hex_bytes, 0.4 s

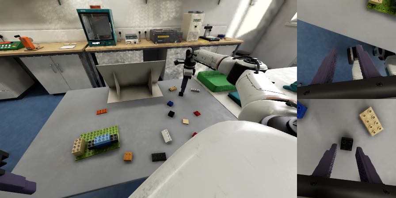R 258 434 613, 0 100 -1, 26 1 97, 45. L -329 344 24, 0 100 0, 78 0 63, 45. Base. Head -39 41. Camera 496, 0 66 75, 100 0 0

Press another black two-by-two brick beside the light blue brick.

7F5804942800800800A64800800800800800800A63800800800800800
